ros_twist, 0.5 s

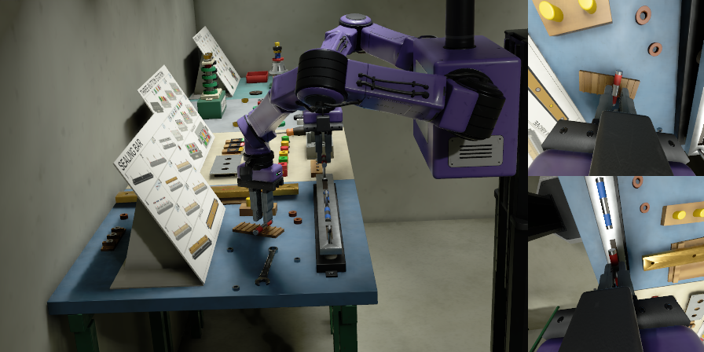R 351 -148 121, 1 0 -100, 100 2 1, 11. L 496 33 42, 0 0 -100, -90 43 0, 16. Base. Camera 346 1603 655, 9 -95 -31, -100 -7 -6

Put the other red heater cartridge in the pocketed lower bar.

right_twist: {linear: {x: 0.000, y: 0.000, z: 0.000}, angular: {x: 0.00, y: 0.00, z: 0.00}}
right_gripper: {position: 0.008}
left_twist: {linear: {x: 0.002, y: 0.004, z: -0.027}, angular: {x: 0.00, y: 0.00, z: 0.02}}
left_gripper: {position: 0.016}
cmd_vel: {linear: {x: 0.000, y: 0.000}, angular: {z: 0.000}}
